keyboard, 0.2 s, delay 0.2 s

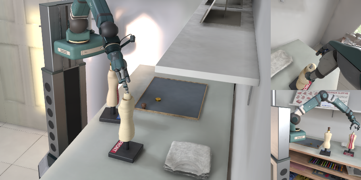R -17 528 1201, 37 93 -5, -7 -2 -100, 46, tips 15 5 123, 15 87 122, 7 44 74. Base. Camera 861, 1 42 91, 100 -3 0

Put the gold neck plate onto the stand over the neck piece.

> d9 f5 w20 q1 j1 x16 thumb 1 1 0
